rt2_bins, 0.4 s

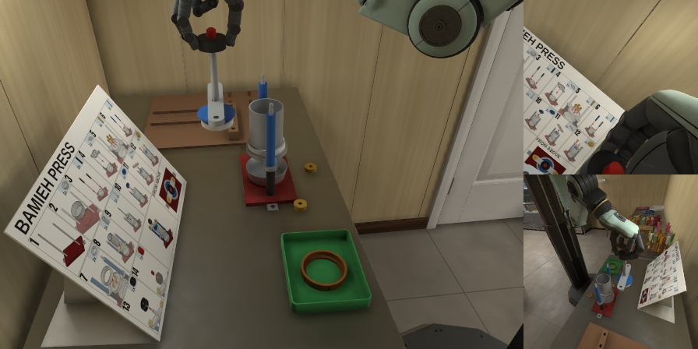R 690 -184 1144, 0 0 -100, 97 25 0, 45, tips 20 23 149, 30 88 150, 8 87 150, -13 52 67. Camera 484 564 1408, 12 -79 -61, -99 -14 -1

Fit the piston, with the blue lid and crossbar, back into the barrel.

0 99 102 157 128 128 128 187 128 127 128 128 128 128 128 128 128 128 128 128
